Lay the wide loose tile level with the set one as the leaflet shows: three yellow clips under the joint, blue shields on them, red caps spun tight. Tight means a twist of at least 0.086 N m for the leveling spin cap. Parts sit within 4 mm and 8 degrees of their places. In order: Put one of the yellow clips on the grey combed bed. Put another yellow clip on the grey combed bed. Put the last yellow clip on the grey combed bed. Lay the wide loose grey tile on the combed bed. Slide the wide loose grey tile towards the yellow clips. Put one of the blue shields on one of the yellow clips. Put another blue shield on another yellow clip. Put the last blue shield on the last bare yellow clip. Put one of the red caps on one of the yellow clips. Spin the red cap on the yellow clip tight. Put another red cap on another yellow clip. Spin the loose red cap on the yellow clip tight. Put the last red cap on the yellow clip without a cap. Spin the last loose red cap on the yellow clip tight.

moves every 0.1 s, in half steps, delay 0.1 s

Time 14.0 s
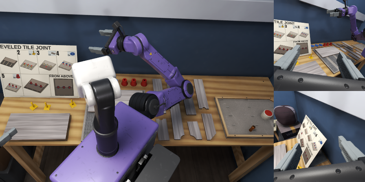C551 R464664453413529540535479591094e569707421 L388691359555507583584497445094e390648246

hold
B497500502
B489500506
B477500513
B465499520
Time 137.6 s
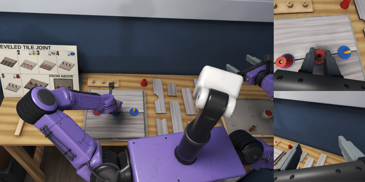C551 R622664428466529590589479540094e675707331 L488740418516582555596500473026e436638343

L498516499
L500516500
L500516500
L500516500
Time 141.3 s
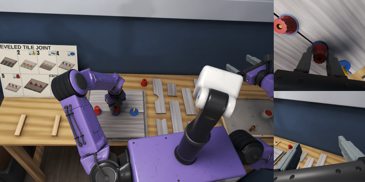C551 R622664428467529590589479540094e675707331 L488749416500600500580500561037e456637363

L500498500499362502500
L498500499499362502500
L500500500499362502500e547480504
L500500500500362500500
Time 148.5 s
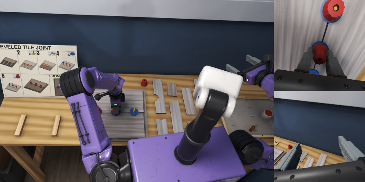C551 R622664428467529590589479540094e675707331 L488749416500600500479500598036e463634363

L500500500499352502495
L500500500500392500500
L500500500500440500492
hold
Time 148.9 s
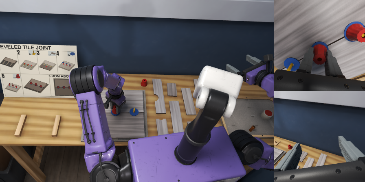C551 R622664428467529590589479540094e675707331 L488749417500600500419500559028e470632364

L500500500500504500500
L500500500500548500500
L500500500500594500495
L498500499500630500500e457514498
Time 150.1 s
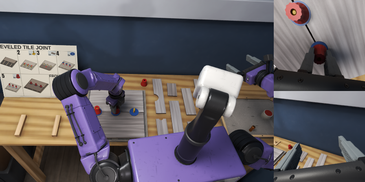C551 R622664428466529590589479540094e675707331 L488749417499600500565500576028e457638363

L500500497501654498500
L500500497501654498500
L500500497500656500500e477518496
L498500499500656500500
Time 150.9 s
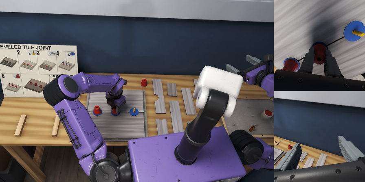C551 R622664428466529590589479540094e675707331 L488750417500600501571500429027e449644362

L500500497500656500500
L500502497500656500500
L498502499500656500500
L498502499500656500500
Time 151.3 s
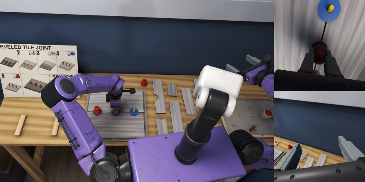C551 R622664428466529590589479540094e675707331 L488750417500600501496501400027e447646362

L498500499499656502500e496508502
L498500499499656502500
L500500500499654502500
L500502500500654500500
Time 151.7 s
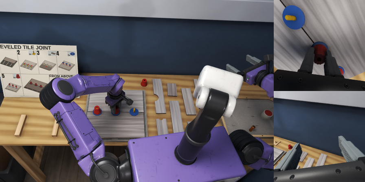C551 R622664428466529590589479540094e675707331 L488750417500600500424500435027e445647362

L500502500500648500500
L498502499500610500500
L498500499500566500500
hold
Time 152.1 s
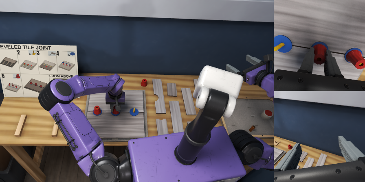C551 R622664428466529590589479540094e675707331 L488750417500600500400500502027e444649362

L500500500
hold
hold
L500500500500454500515e509492502
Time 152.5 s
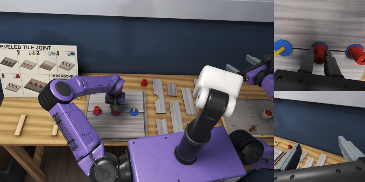C551 R622664428466529590589479540094e675707331 L488750416500600500400500509028e443649361

L500500500500408500508
L500500500500366500500
L500500500500350500500
L500500500500346500500
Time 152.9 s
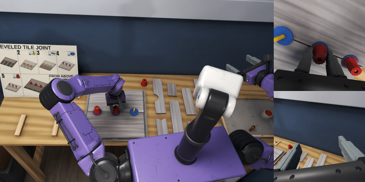C551 R622664428467529590589479540094e675707331 L488750417500600500406500465036e444648362

L500500500500344500500e510490501
L500500500500344500500
L500500500500344500500
L500500500500344500500
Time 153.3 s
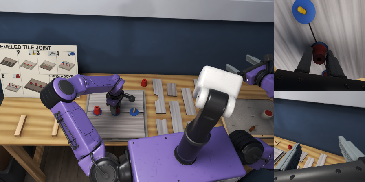C551 R622664428467529590589479540094e675707331 L488750417500600500463500407036e446647362

L498500499500344500500e511486502
L498500499500344500500
L500500500500344500500
L500500500500344500500e517484502
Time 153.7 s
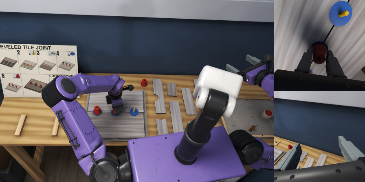C551 R622664428467529590589479540094e675707331 L488750416500600500543500410036e447645362

L500498500500344500500
L500498500500344500500
L500500500500344500500
L500500500500344500500e526480504
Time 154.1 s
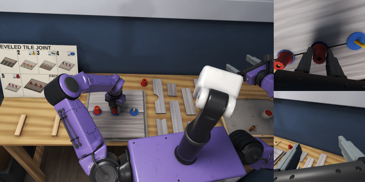C551 R622664428467529590589479540094e675707331 L488750416500600500596500471036e450643362

L500500500500344500500
L500500500499344502500
L500500500499344502500
L500500500499344502500e533478505
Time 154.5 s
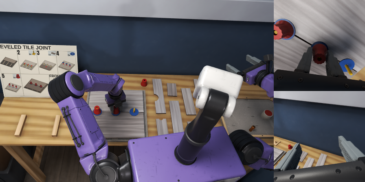C551 R622664428467529590589479540094e675707331 L488750417500600500586500551036e453640363

L498500499500344500500
L498500499500344500500
L500498500500344500500e543476502
L500500500500344500500
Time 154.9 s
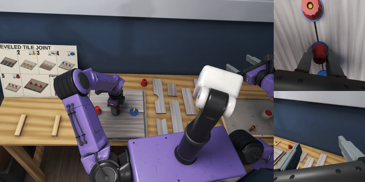C551 R622664428467529590589479540094e675707331 L488750416500600500521500598036e458637363

L500500500499344502500
L500500500499344502500
L500500500499352502495
L499498502500392500500
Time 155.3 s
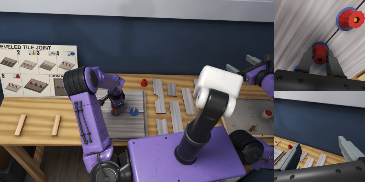C551 R622664428467529590589479540094e675707331 L488750416500600499442500581036e465634364

L500498500500438500490
L500500500500478500500
L500500500500506500500
L500500500500548500500
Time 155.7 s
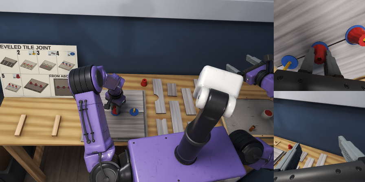C551 R622664428467529590589479540094e675707331 L488750417500600500417500555027e469632364

L500500500500594500496
L500502500500630500500e460516497
L498502499500646500500
L498502499501652498500
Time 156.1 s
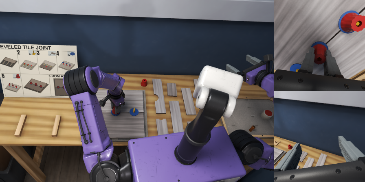C551 R622664428466529590589479540094e675707331 L488750417500600500450500587027e466634364

L498500499500654500500
L500502500500656500500e460522497
L500502500500656500500
L500502500498654499500
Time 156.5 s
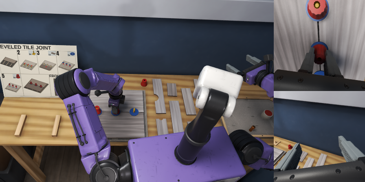C551 R622664428466529590589479540094e675707331 L488750417499600500530500596027e459637363

L500502497498654499500
L500500497498654499500e471520496
L498502499500656500500
L498502499500656500500
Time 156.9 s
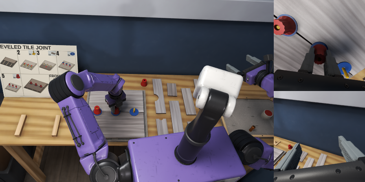C551 R622664428466529590589479540094e675707331 L488750417500600500590500543027e453640363

L498502499500656500500
L498502499500654500500e480516499
L498502499498654499500
L498502499498654499500
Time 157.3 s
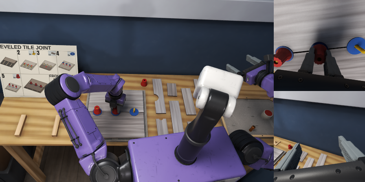C551 R622664428466529590589479540094e675707331 L488750417500600501593500463026e450643363

L498502499500656500500
L498502499500656500500
L500502500500656500500e490512499
L500502500500656500500
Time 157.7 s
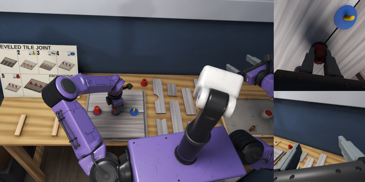C551 R622664428466529590589479540094e675707331 L488750417500600501536501407026e447646362

L500502500498656499500
L498502499500656500500
L498502499500654500500
L498502499500654500500e496506499
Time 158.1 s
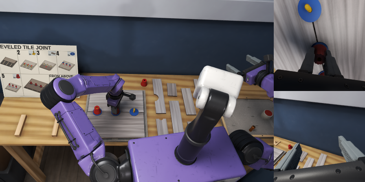C551 R622664428466529590589479540094e675707331 L488750417500600500456500410026e445647362

L500502500500654500500
L500502500499656502500
L500502500499648502500
L500502500500610500500
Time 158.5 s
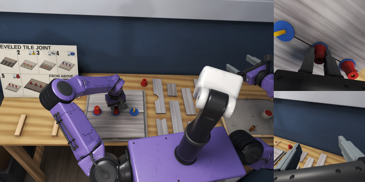C551 R622664428466529590589479540094e675707331 L488750417500600500404500471026e444649362

L500502500500564500500
hold
hold
hold
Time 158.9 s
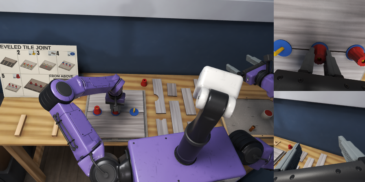C551 R622664428466529590589479540094e675707331 L488751416500600500400500509026e444650362

hold
L500500500500454500514
L500500500500408500509e506492502
L500500500500368500500
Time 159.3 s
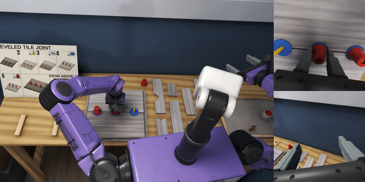C551 R622664428466529590589479540094e675707331 L488751416500600500400500500040e444649362

L500500500500352500500
L500500500500346500500
L500500500500344500500e508490499
L500500500500344500500
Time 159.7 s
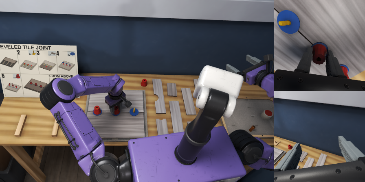C551 R622664428466529590589479540094e675707331 L488751416500600500428500431035e445648362

L500500500500344500500
L500498500500344500500
L500498500500344500500e511486502
L500500500500344500500
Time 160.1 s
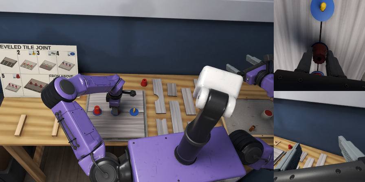C551 R622664428467529590589479540094e675707331 L488751417500600500502500400035e446647362

L500500500500344500500
L500500500502344501500
L500500500502344501500e517484502
L500500500502344501500
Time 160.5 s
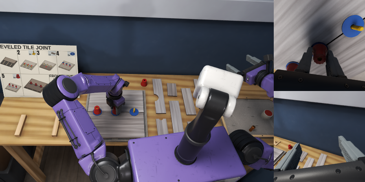C551 R622664428467529590589479540094e675707331 L488751417500600500575500434035e448645363

L500500500500344500500
L498500499500344500500e524482502
L500500500500344500500
L500500500500344500500
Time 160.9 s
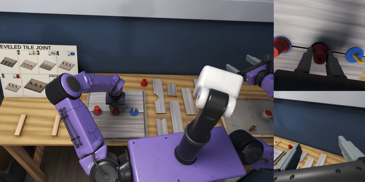C551 R622664428467529590589479540094e675707331 L488751417500600500599500511035e451643363

L500500500500344500500
L500500500500344500500e531478503
L500498500500344500500
L500500500500344500500
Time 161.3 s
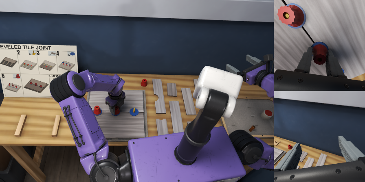C551 R622664428467529590589479540094e675707331 L488751417500600500559500581035e455640363

L500498500500344500500
L498500499499344502500e543478505
L500500500500344500500
L498500499499344502500
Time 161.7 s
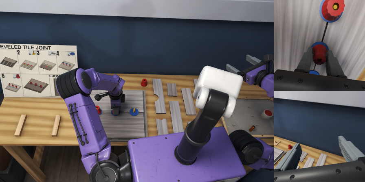C551 R622664428467529590589479540094e675707331 L488751416500600500480500598035e460636364

L500500500500352500495
L500500500500392500500
L500500500500440500488
L500498500500480500500
